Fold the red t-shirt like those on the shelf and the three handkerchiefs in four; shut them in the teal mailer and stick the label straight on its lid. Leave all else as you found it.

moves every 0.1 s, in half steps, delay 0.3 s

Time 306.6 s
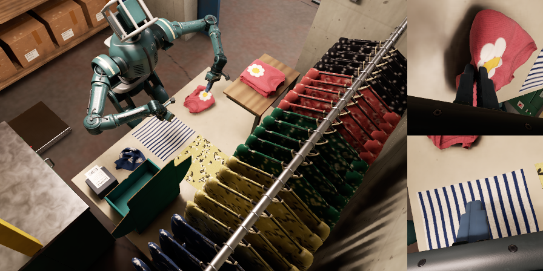C557 R468849501532587538576500435000e380802454 L520865565466585459445447436007e519806659

hold
L500500500
hold
hold
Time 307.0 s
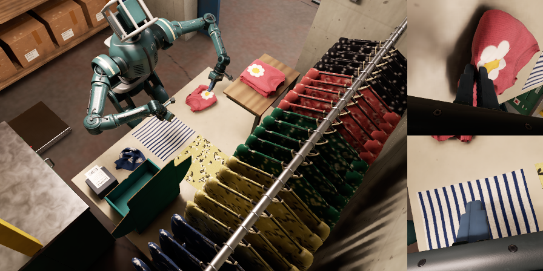C557 R468849501532587538576500435000e380802454 L522867568463582456446443438007e518806661

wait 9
R497500500 L499496498
R489504502498500501500 L488484486503500495500
R478506505497500503500 L477470473504500489500
R473508505495500504500 L470462465505498488500
R473506505495500504500e487492500 L471460464505498488500
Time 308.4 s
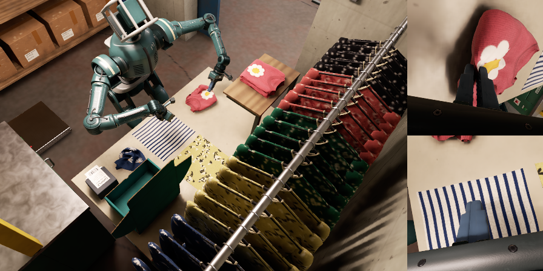C557 R467849501532587538576500435000e379802454 L521866567465583457446444437007e518806661

R480504504497500503500e486490499 L474460467502500487500
R484504503497500503500 L476460466501500489500e516492473
R484504503495500504500 L476458466501500492500e518490469
R484504503 L476458466501500492500
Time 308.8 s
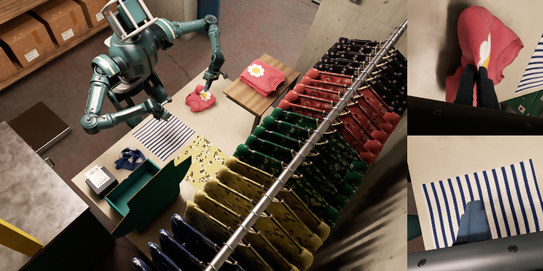C557 R462850502530589535576500435000e376801454 L515857559473587460441452435007e521806656

R485504505497500503500 L476458466499500490500
R485504505497500503500 L476456466499500490500
R484504503497500503500 L481454466499498490500
R484504503497500503500 L483452465498498491500
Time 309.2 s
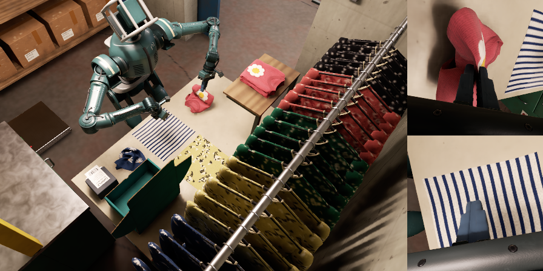C557 R458851503528590533576500435000e375801454 L510848551480589460438457435007e525804649

R484504503497500503500 L486452465498500491500
R484504503495500504500 L487452466498500491500
R485504505 L487450466497500490500
R485504505497500503500 L487450466497500490500
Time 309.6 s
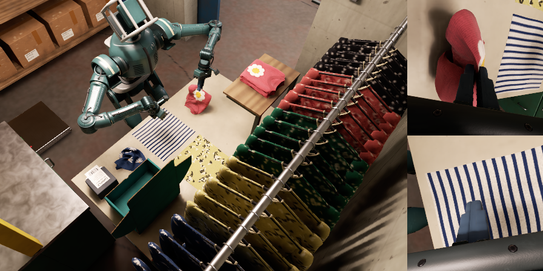C557 R455852504526591531576500435000e373800454 L506837544487590459435461435007e528802639

R486504502497500503500 L494450468498498491500
R487502500497500503500 L501448470498498494500e507470462
R489504499 L505444472498500494500
R490504498497500503500 L508444472499500493500
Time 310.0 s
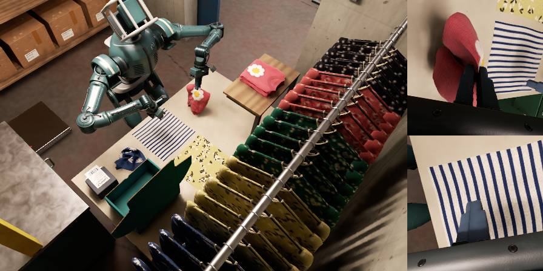C557 R452853505524593528576500435000e372800454 L503826537493590457433464435007e531797629

R489504499 L508446472499500493500
R490504501498500501500 L508450475498498494500
R494502500498500501500 L505468485
L503488495499500498500
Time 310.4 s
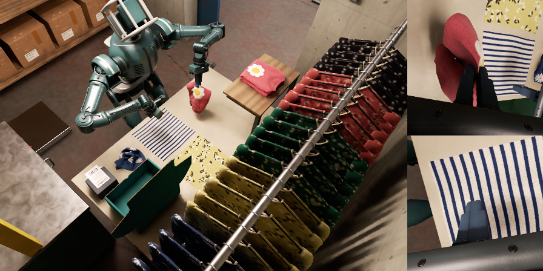C557 R449854505523594526576500435000e371800455 L505814530498590456431467435007e531791621

R500500500
hold
R500500500
hold
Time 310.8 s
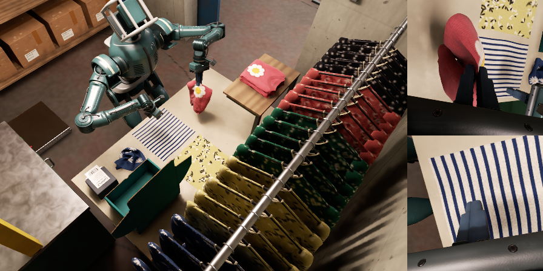C557 R448854505522594526576500435000e370800455 L505810528500590456431467435007e531789618

R500498500 L500500500
R500490500e500488500 L500490500e498486501
R500474500e500474500 L500474500e500472500
R500458500e500462500 L500458500e500460500
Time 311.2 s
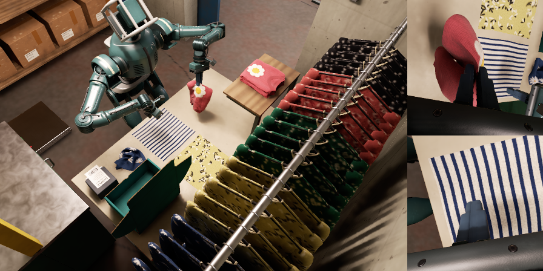C557 R448854505522594526576500435000e370800455 L505810528500590455431467435007e531789618

R500450500e500456500 L498450501e500454497
R500450500e500454500 L498450501e500454497
R500454500e500454500 L500454500e499454498
R500464500e500462500 L500464500e500460500
